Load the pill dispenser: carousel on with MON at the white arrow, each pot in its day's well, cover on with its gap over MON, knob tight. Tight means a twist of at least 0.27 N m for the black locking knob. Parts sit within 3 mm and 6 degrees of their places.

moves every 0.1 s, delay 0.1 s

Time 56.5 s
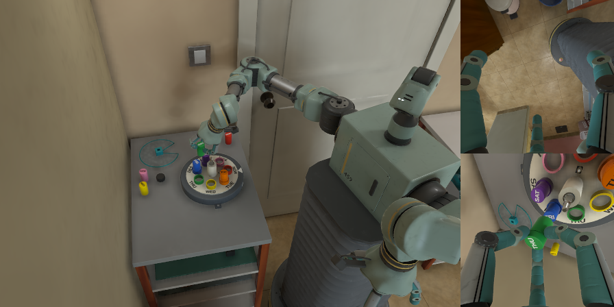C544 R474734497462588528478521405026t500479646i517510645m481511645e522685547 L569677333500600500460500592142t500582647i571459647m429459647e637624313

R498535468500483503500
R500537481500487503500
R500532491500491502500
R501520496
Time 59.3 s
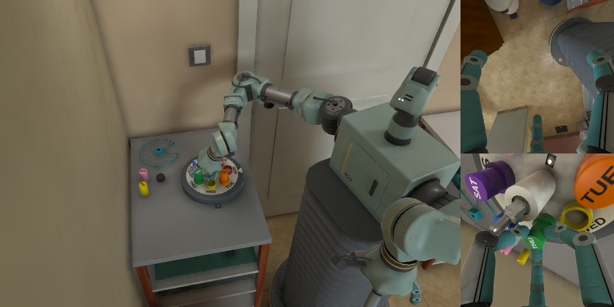C544 R472756486460589522498523403026t500478646i517509645m481511646e516696540 L569677333500600500460500592142t500582647i571459647m429459647e637624313

Rt500499500i501501500m499501500
Rt500497500i502501500m498501500
Rt500496500i503502500m497501500
Ri503502500
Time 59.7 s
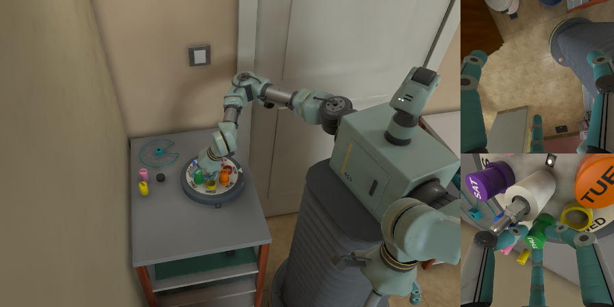C544 R472756486460589522498523403030t500476646i518511646m479512646e516696540 L569677333500600500460500592142t500582647i571459647m429459647e637624313

Ri504502500
Rt500499500i504502500m499501500
Rt500499500i503502501m499501500
Rt500498500m499501500
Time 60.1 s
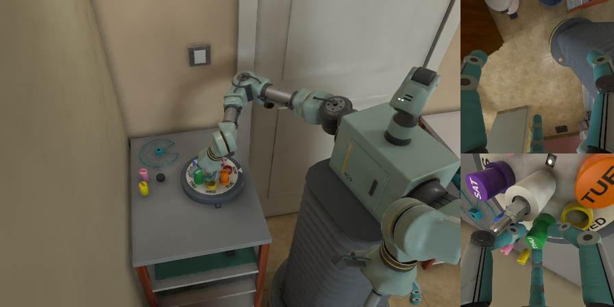C544 R472756486460589522498523403037t500473647i522513646m477513646e516696540 L569677333500600500460500592142t500582647i571459647m429459647e637624313

R501495500t500495500i504502500m496502500
R501488500i504502500m496502500
R497478499500499500500
R492467499500498501500
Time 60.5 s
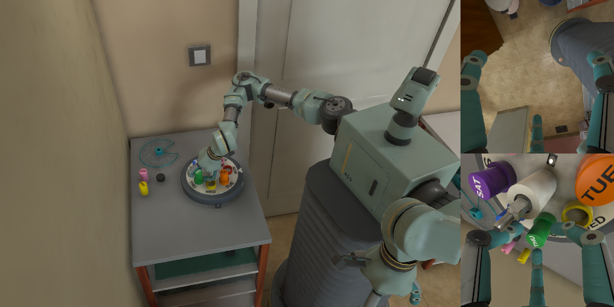C544 R472755486460589522498523403046t500468647i527515646m473515646e516695540 L569677333500600500460500592142t500582647i571459647m429459647e637624313

R483462497500496501500
R472464496501495502500
R460473494501493502500
R448484493501492503500
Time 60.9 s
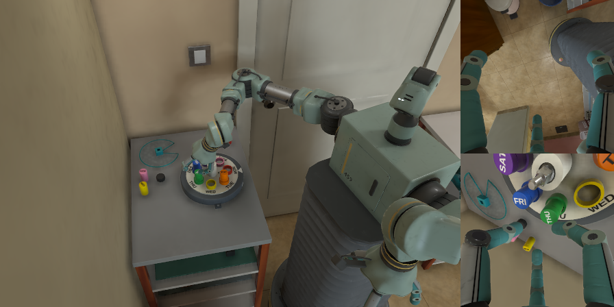C544 R466744485458588520502523403048t500468647i528516646m472516646e515692539 L569677333500600500460500592142t500582647i571459647m429459647e637624313

R440495492501492503500
R436503491501492504500
R435509491501491504500
R435512491501491504500
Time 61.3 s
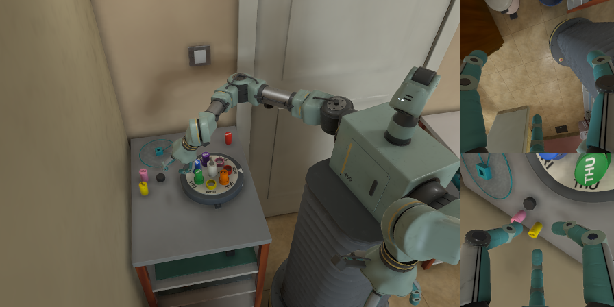C544 R447743482454587518509524403048t500468647i528516646m472516646e511693533 L569677333500600500460500592142t500582647i571459647m429459647e637624313

R438515492501491504500
R442518492501492505500
R453520493501493504500
R466520495
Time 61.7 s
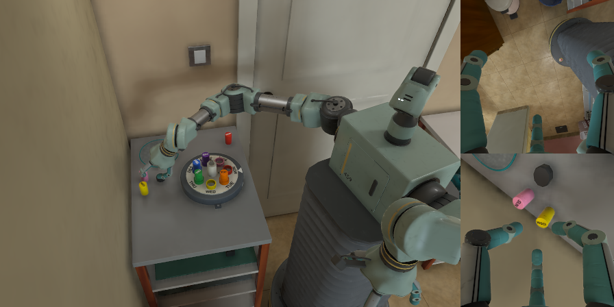C544 R427748479450585514517526405048t500468647i528516646m472516646e506698524 L569677333500600500460500592142t500582647i571459647m429459647e637624313

R480515497
R491509499501499502500
hold
hold
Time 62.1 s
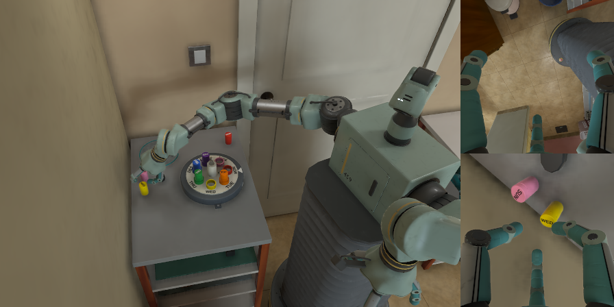C544 R420753478448584513520527406048t500468647i528516646m472516646e503701518 L569677333500600500460500592142t500582647i571459647m429459647e637624313

hold
hold
R501506500
R501513500
R502523500
